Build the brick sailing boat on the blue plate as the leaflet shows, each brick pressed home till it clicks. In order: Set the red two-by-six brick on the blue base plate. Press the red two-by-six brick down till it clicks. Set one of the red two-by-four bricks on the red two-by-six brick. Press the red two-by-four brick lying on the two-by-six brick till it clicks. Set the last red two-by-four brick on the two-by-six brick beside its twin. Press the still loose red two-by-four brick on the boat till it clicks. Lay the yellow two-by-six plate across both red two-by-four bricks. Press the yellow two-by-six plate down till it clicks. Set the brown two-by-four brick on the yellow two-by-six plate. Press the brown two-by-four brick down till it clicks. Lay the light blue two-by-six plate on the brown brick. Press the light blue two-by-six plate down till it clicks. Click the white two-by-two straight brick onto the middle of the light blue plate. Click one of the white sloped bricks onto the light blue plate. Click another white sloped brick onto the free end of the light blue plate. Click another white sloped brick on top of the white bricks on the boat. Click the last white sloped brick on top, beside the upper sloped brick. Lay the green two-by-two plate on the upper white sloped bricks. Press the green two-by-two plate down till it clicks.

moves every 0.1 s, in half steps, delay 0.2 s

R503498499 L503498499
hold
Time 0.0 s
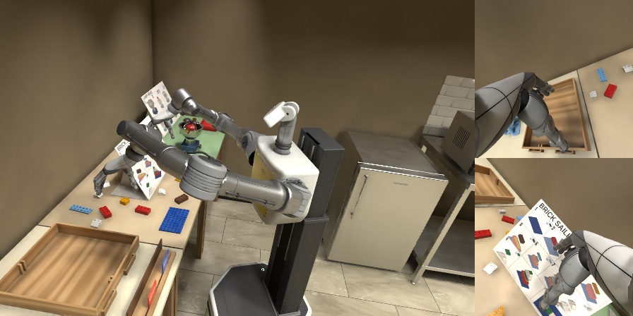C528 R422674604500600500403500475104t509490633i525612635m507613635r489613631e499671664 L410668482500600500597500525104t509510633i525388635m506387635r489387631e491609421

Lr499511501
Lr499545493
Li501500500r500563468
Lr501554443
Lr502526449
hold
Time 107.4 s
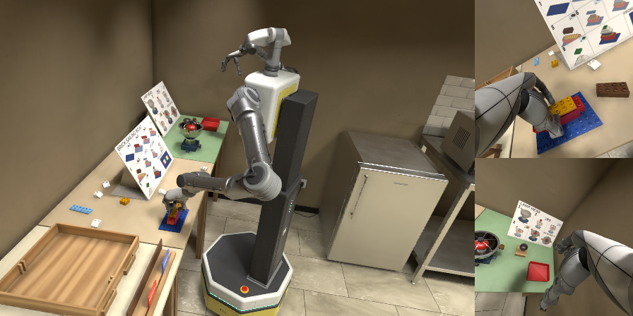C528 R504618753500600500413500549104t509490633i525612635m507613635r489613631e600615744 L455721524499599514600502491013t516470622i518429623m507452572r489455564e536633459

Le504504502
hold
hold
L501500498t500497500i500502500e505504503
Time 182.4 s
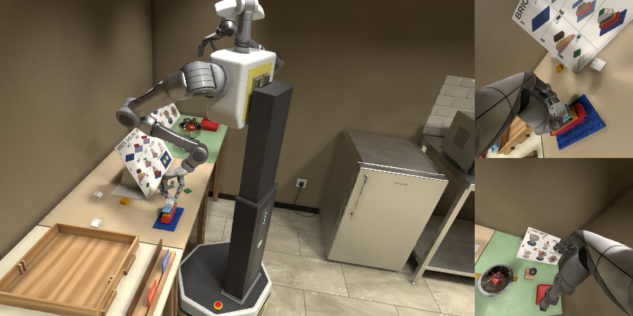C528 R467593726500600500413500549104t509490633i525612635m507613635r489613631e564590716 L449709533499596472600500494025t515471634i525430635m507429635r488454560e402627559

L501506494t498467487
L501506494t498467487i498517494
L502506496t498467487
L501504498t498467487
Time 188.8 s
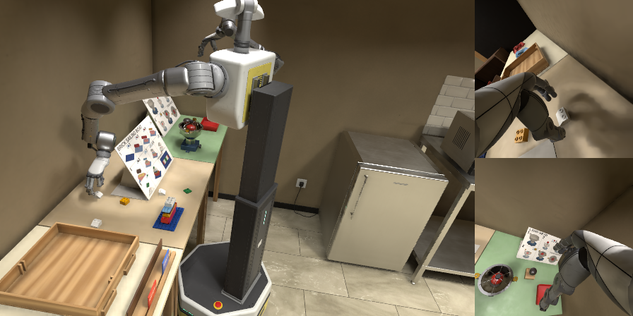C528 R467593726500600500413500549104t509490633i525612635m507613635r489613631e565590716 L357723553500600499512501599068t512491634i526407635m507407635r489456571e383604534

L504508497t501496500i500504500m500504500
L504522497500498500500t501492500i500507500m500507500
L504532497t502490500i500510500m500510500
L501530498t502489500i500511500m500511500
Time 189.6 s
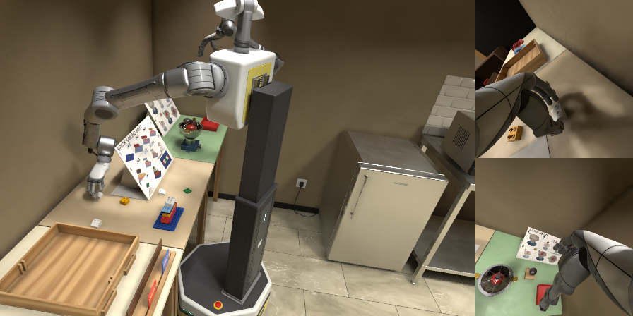C528 R467593726500600500413500549104t509490633i525612635m507613635r489613631e564590716 L358730553500600500511500599038t514477634i526423635m507422635r489456571e386611536

L501500498t500502500i500501500
Lt501488497i499507498m500506498r500500499
Lt502474491i498515495m499513494r500500497
Lt504463485i497519493m499517492
Lt504465486i497518494r500500497
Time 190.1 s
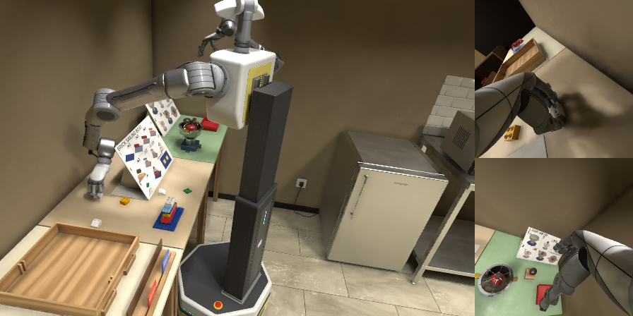C528 R467593726500600500413500549104t509490633i525612635m507613635r489613631e564590716 L358732553500600500511500599027t515473634i526429635m507429635r489456571e387612536

Lt504464486i497519494m499517493r500500497
Lt504465486r500500497
Lt503465486i498520493r500500497
Lt503465486r500499497
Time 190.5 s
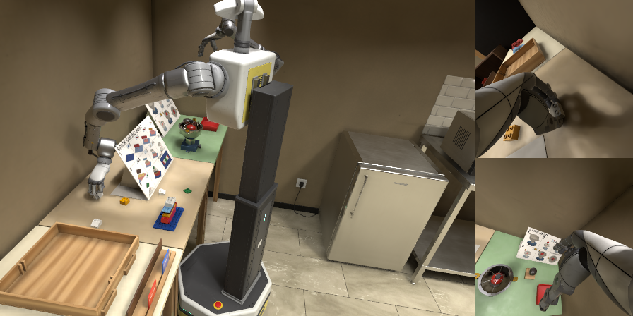C528 R467593726500600500413500549104t509490633i525612635m507613635r489613631e564590716 L358732553500600500511500599025t515471634i525429635m506429635r489456567e387612536

L499486497t503465486r500499497
L496466498t503465486r500499497
L493442501501502498500t503466486i497519493
L490424502501504498500t503466486m500517493r500499498
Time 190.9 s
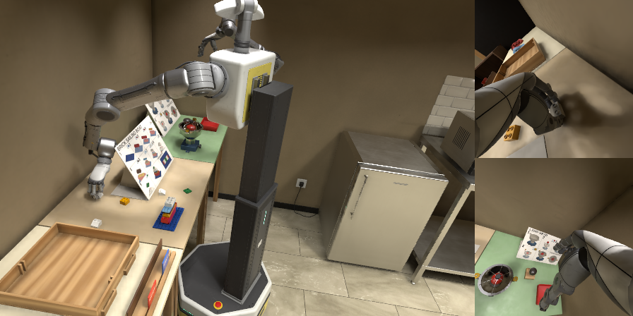C528 R467593726500600500413500549104t509490633i525612635m507613635r489613631e564590716 L358730553500600500511500599025t515471634i526430635m506429635r489455563e385609535

L488408501500504500500t503466487
L488396501500504500500t503466487r500498499
L487388503500506500500t503466487
L485384503501508498500t503466487
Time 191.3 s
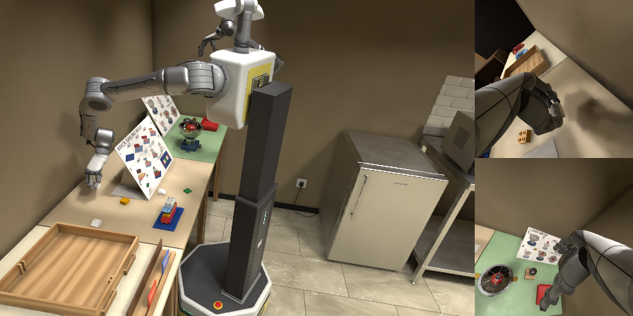C528 R467593726500600500413500549104t509490633i525612635m507613635r489613631e565590716 L356716553500600500513500599025t515471634i526430635m507429635r489454560e381598532

L485382503499510497500t503466487i497518494
L486382502499514497500t503466487e493408483
L490392506498520499500t503466487
L497408514498530499500t503466487
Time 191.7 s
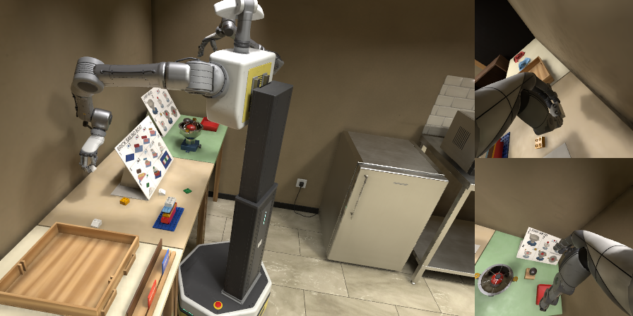C528 R467593726500600500413500549104t509490633i525612635m507613635r489613631e565590716 L352690555500600501520499598025t515471634i526430635m507429635r489453560e378574525

L512422529498536499500t503467487
L527430548500538500500t503467487
L541432561500540500500t503467487
L548432569500540500500t503467487
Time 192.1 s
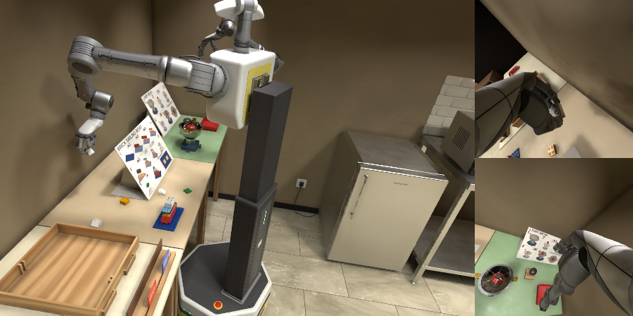C528 R467593726500600500413500549104t509490633i525612635m507613635r489613631e565590716 L353671559500600500541500591025t515471634i526430635m507429635r489453560e378559524

L551432573500540500500t503467488
L551432575498538499500t503467488
L551432577498538499500t503467488
L552434578501538498500t503467488
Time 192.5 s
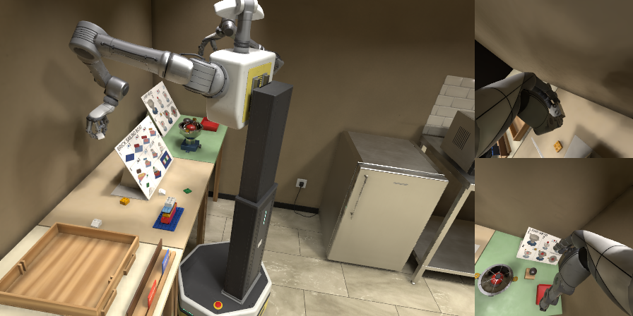C528 R467593726500600500413500549104t509490633i525612635m507613635r489613631e564590716 L362658574499600500565500576025t515471634i526430635m507429635r489453560e381549531

L551436575501538498500t503467488m499516494e520452544
L551436573501536498500t503467487
L547442566500532500500t503467487
L543450557500528500500t502467487
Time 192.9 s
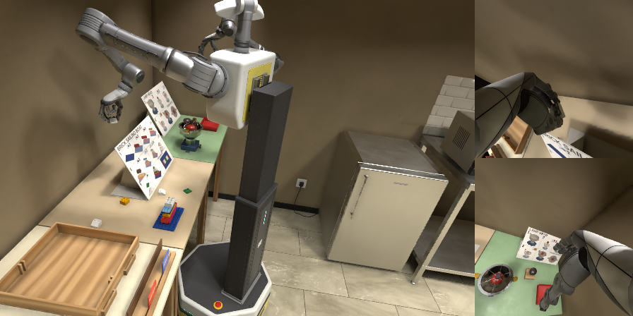C528 R467593726500600500413500549104t509490633i525612635m507613635r489613631e564590716 L373644591500600500583500555025t515471634i526430635m507429635r489453560e385539540

L532462543500522500500t502467488
L524470532501518498500t502468488
L515480519503510499500t502468488i497517494
Lt502468488
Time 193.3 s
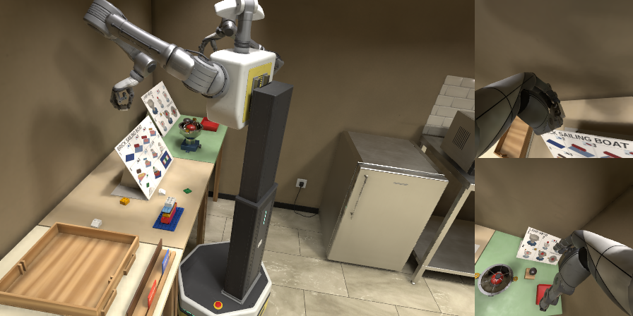C528 R467593726500600500413500549104t509490633i525612635m507613635r489613631e564590716 L380635602500600500592501540025t515471634i526430635m507429635r489453560e387534545

Lt502468488
Lt502468488
Lt502468488
Lt502468488 B499502503
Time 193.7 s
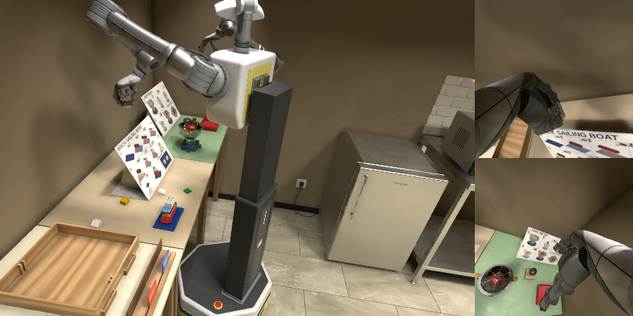C528 R467593726500600500413500549104t509490633i525612635m507613635r489613631e564590716 L382633605500600501593500536025t515471634i526430635m507429635r489453560e388533546

Lt502468488 B495505511
Lt502468488 B490510523
Lt502468488 B484515535
Lt502468488 B479520546
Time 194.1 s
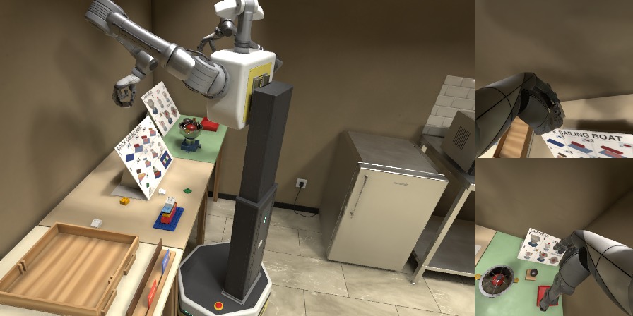C528 R464593724500600499412500547104t509490633i525612635m507613635r489613631e563590716 L381633601500600500593500538025t515471634i526430635m507429635r489453560e388533543

Lt502468488 B474524556
Lt502468488 B471528564
Lt502468488 B467530571
Lt502468488 B464532577
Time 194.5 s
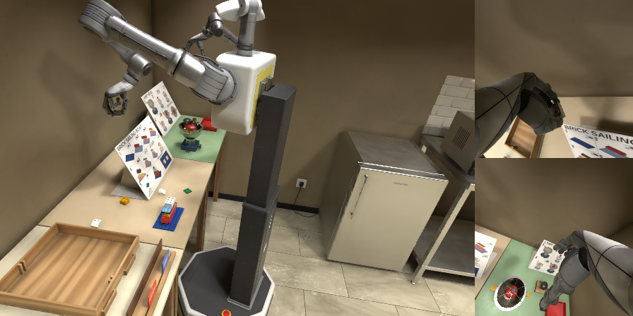C528 R444593697500600500405500532104t509490633i525612635m507613635r489613631e541590706 L382633562500600501585500553025t515471634i526430635m507429635r489453560e400532505

Lt502468488 B463533581
Lt502468488 B462534582
Lt502468488 B462534582
Lt502468488 B463534581
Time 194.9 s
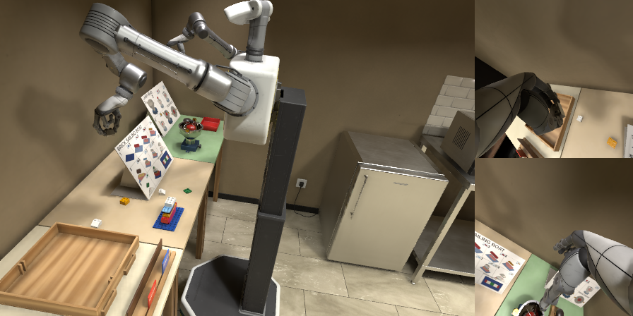C528 R423593657500600500400500510104t509490633i525612635m507613635r489613631e516590688 L394633512500600501571500571025t515471634i526430635m507429635r489453560e423532460

Lt502468488 B465532576
Lt502468488 B467530570
Lt501468488 B470527564
Lt501468488 B475523555
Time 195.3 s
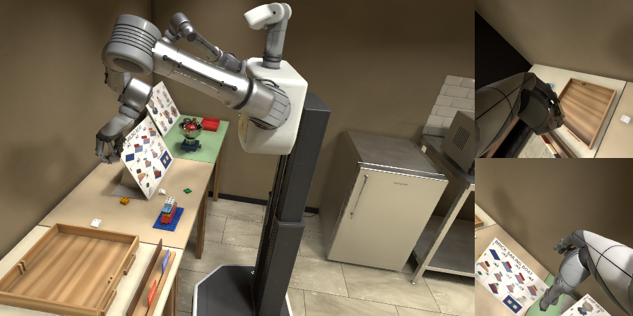C528 R413593619500600500401500490104t509490633i525612635m507613635r489613631e501590670 L413633471500600501556499583025t515471634i526430635m507429635r489453560e448532431

L501498503498500499500t501468488 B480519545
Lt501468488 B485515534
L498500504t501468488 B490510523
Lt501468488
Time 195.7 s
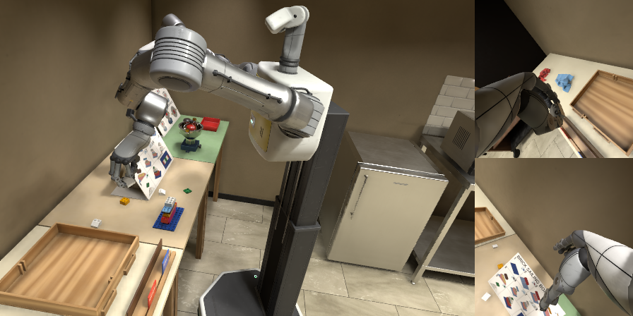C528 R411592588500600500403500474104t509490633i525612635m507613635r489613631e487590649 L434633441500600500542500591025t515471634i526430635m507429635r489453560e479533404

Lt501468488
Lt501468488
Lt501468488
Lt501468488
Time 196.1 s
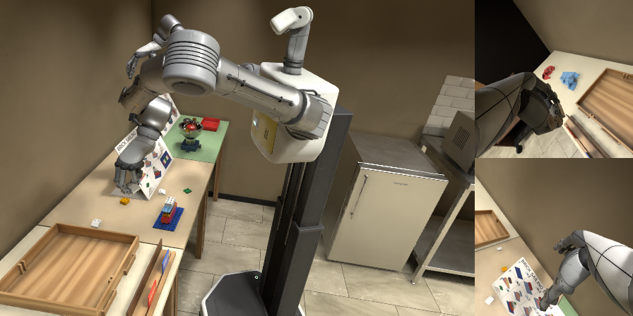C528 R410593585500600500404500472104t509490633i525612635m507613635r489613631e486590647 L436633439500600500540500592025t515471634i526430635m507429635r489453560e482533402

Lt501468488
Lt501468488
Lt501468488
Lt501468488
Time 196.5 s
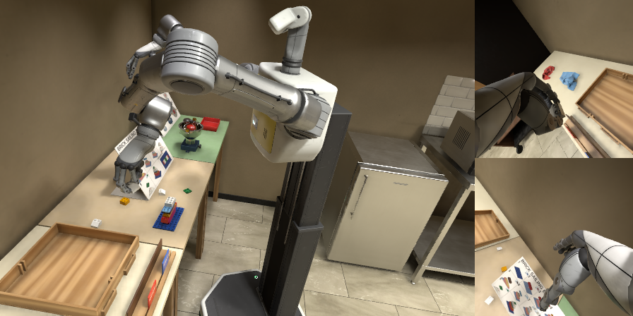C528 R411593585500600500404500472104t509490633i525612635m507613635r489613631e486590647 L436633439500600500540500592025t515471634i526430635m507429635r489453560e482533402

Lt501468488m499516493
Lt501468488
L504504504500504500500t501468488
L509514518500510500500t501468488
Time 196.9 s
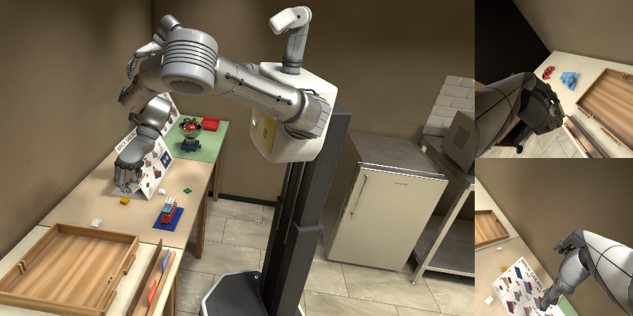C528 R411593585500600500404500473104t509490633i525612635m507613635r489613631e486590647 L436633439500600500540500592025t515471634i526430635m507429635r489453560e482533402

L510528534500516500500t501468488
L510540550500522500500t501468488
L511548562500528500500t501468488
L513556572501534503500t501468488
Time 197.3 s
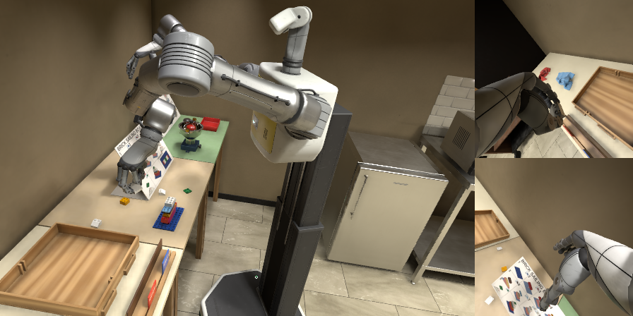C528 R411593585500600500404500473104t509490633i525612635m507613635r489613631e486590647 L437638446501600500550500587025t515471634i526430635m506429635r489453560e479536406

L517562578501536503500t501468488
L517564581502538501500t500468488
L517564582502538501500t500468488
L515564581502538501500t500468488
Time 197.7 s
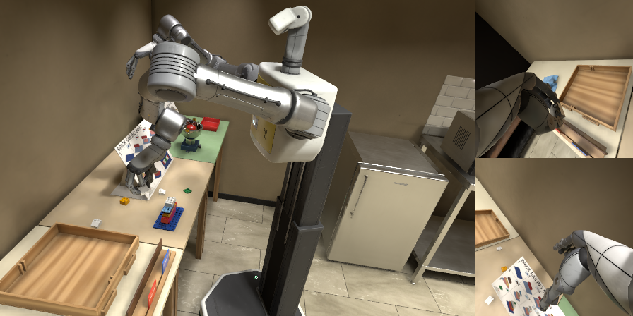C528 R411593585500600500404500473104t509490633i525612635m507613635r489613631e486590647 L439649460500600500567500574025t515471634i526430635m506429635r489453560e473541414

L517566582502538501500t500468488
L517568582502540501500t500468488
L517566581501540503500t500468488
L516566580501538503500t500468488e484552568
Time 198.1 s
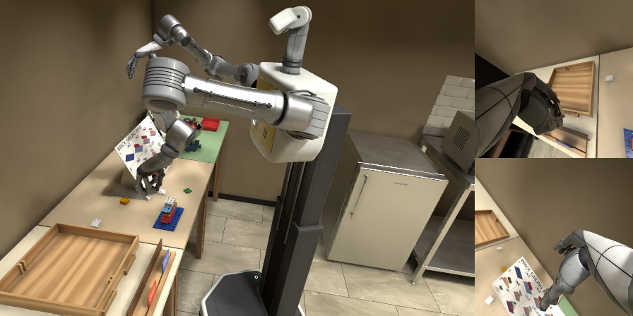C528 R411593585500600500404500473104t509490633i525612635m507613635r489613631e486590647 L442665479500600500587500550025t515471634i526430635m506429635r489453560e465555430

L515566581502538501500t500468488
L515566581502538501500t500468488
L516568580501538503500t500468488
L514568579501538503500t500468488
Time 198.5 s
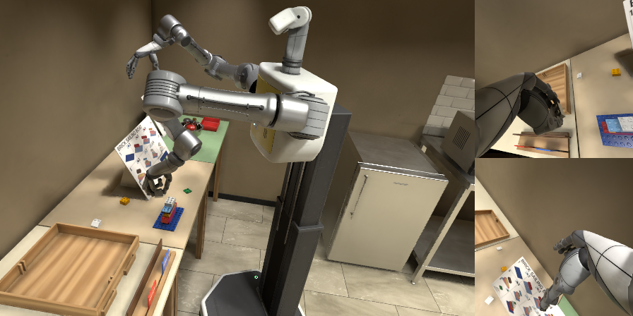C528 R411593585500600500404500473104t509490633i525612635m507613635r489613631e486590647 L445679497500600500597500524025t515471634i526430635m506429635r489453560e462566444

L512570578502538501500t500468488
L513570572502536501500t500468488
L512568556502530501500t500468488e509576522
L506566528502520501500t500468488e510582494
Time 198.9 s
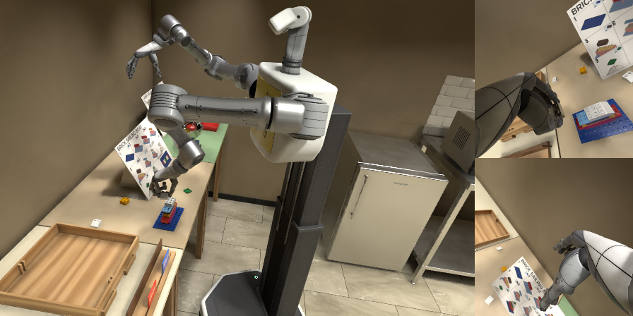C528 R411593585500600500404500473104t509490633i525612635m507613635r489613631e486590647 L447694513500600500600500497025t515471634i526430635m506429635r489453560e462578456

L500562504502510501500t500468488e512584472
L500550496t499468488e512568477
L501534494t499468488e509544487
L502516496t499468488e504522496
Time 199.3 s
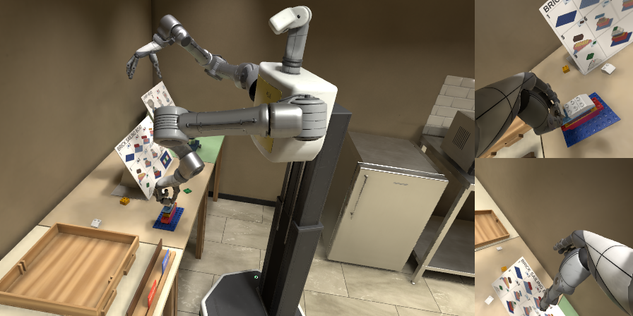C528 R411593585500600500404500473104t509490633i525612635m507613635r489613631e486590647 L448706517501600500599499488025t515471634i526430635m506429635r489453560e464591455

Lt499468488
Lt499468488
Lt499468488
Lt499468488
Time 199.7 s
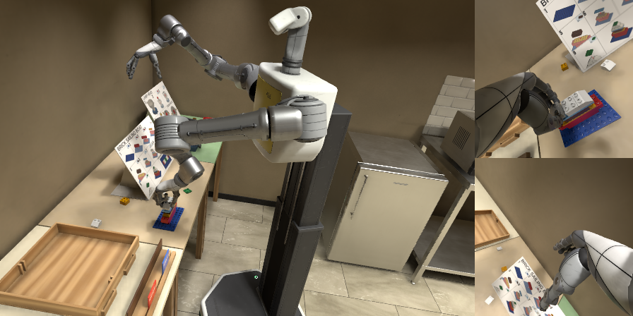C528 R411593585500600500404500472104t509490633i525612635m507613635r489613631e486590647 L448709517500600500599500488025t515471634i526430635m506429635r489453560e465597453

Lt499468488
L502498496t499468488
Lt499468488
Lt499468488
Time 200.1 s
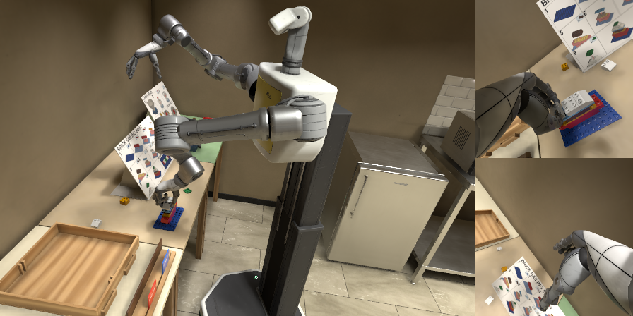C528 R411593585500600500404500472104t509490633i525612635m507613635r489613631e486590647 L447709517500600501599500488025t515471634i526430635m506429635r489453560e465596453

Lt499468488
Lt499468488
Lt499468488
L504502502499500502500t499468488e504510502
L504506506t499468488e506522501
L504506506499500502500t498468488e507526495
L504504502t498468488e506524492
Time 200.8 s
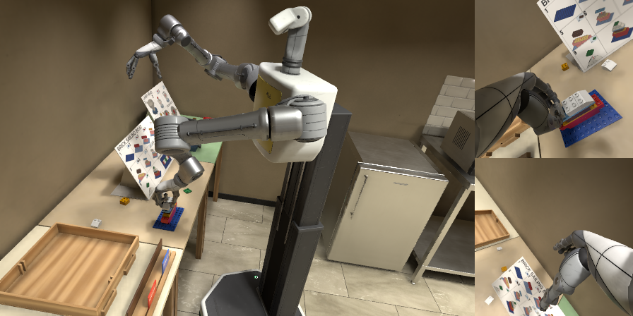C528 R411593585500600500404500473104t509490633i525612635m507613635r489613631e486590647 L447710517500600500599500488025t515471634i526430635m506429635r489453560e465598453

L503504499t498468488e504516496
L503504499t498468488e504512502
L503504499t498468488
L503500499t498468488
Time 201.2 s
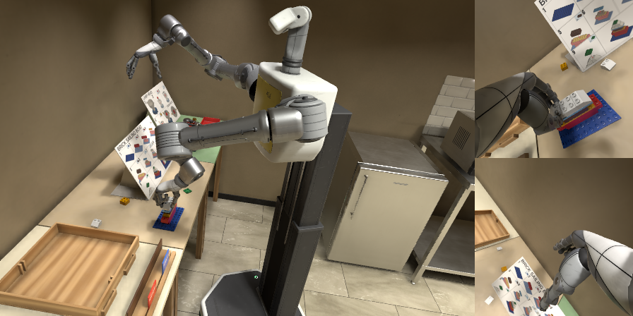C528 R411593585500600500404500473104t509490633i525612635m507613635r489613631e486590647 L447711518499600500599501488025t515471634i525430635m506429635r489453560e466601451

Lt498468488
Lt498468488
Lt498467488
Lt498467488
Lt498467487
L503500499t498468487
Lt498468487
Lt498467488
Lt498467488
Lt498467488
L503502499t498467488
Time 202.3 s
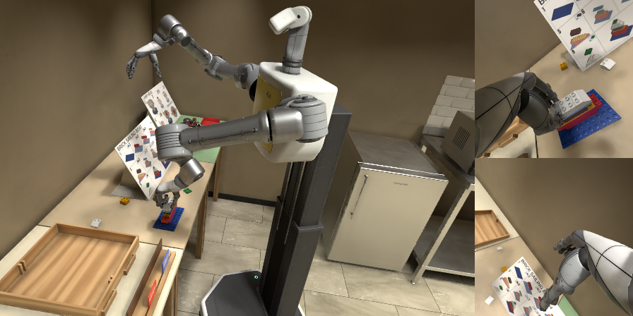C528 R411593585500600500404500473104t509490633i525612635m507613635r489613631e486590647 L447712518499600500599501488025t515471633i525430635m506430635r489453560e466602451

L503506499t498467488
L503512499t497467487
L503516499t497467487
L503516499t498466487
Lt498465486i498518494m500516493
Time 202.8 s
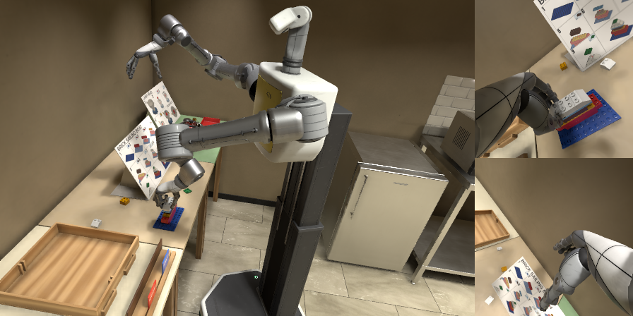C528 R411593585500600500404500473104t509490633i525612635m507613635r489613631e486590647 L447713518499600500599501488025t515471633i525430635m506430635r489453560e467603452

Lt504464486i498519494m499517493
Lt504464486m499517493
Lt504464486
Lt504464486
Rr500493501 Lt504464486
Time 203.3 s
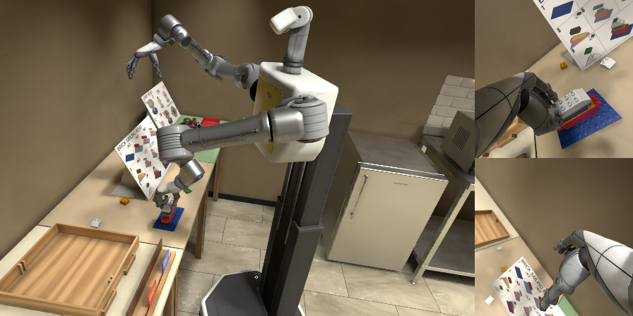C528 R411593585500600500404500472104t509490633i525612635m507613635r489613631e486590647 L447713518499600500599501488025t515472633i526431635m506430634r489453560e467603452

Rr499465497 Lt504464486
Ri501500500r500435471 Lt504464486
Rr500442448 Lt504464486
Rr503469446 Lt504464486
Rr501494467 Lt504464486
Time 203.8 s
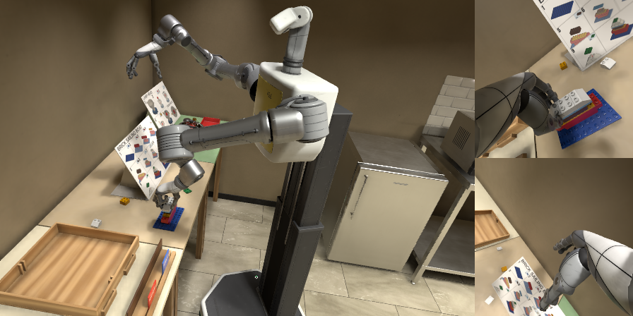C528 R411593585500600500404500473104t509490633i525612635m507613635r486560617e486590647 L447713518499600500599501488025t515472633i526431635m506430634r489453560e467603452

Lt504464486
Lt504464486
R503502499500504500500t501505501i500496501m500497500 L504508500t502479494i498510497m500510497
R504510496500510500500t501508501i500493501m500493500 L504504500t500498500i500501500m500501500
